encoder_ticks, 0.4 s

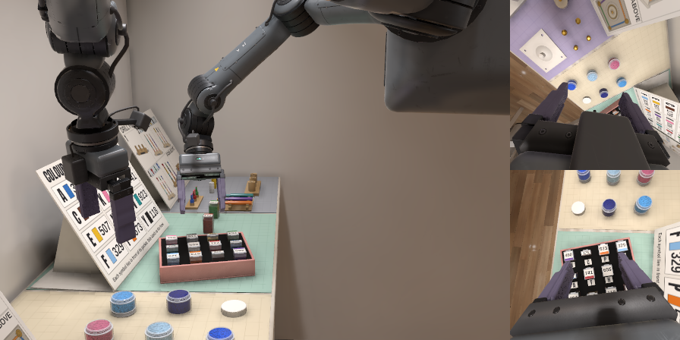R joints 94 33 -143 69 -29 51 -157, 521 -266 151, -25 48 -84, 88 47 1, 80. L joints 105 40 -118 107 -58 7 -141, 483 166 265, 5 -19 -98, 88 -46 14, 94. Torso joints 627. Base. Camera 18 846 533, 31 -92 -24, -95 -32 -1
3120,2424,420,2831,1721,2627,258,80,3239,2499,703,3267,1393,2126,440,94,627,0,0,2048

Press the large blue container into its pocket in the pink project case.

3122,2427,417,2833,1720,2629,256,80,3239,2498,703,3267,1392,2126,440,94,627,0,0,2048
